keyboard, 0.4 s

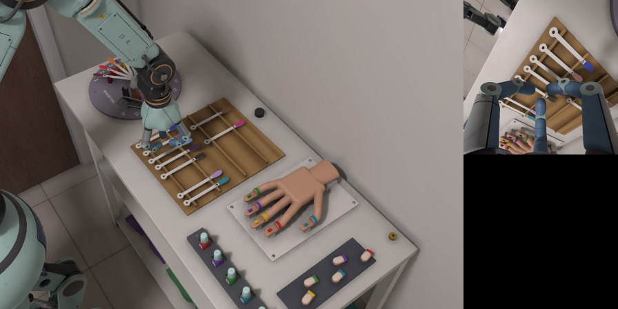R -159 948 820, 0 100 1, 70 -1 72, 20, tips 0 -18 133, 16 9 133, -16 9 133. Base. Camera 1829, 0 77 64, 100 0 0

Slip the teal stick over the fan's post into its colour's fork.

> d42 f15 s104 e7 x1
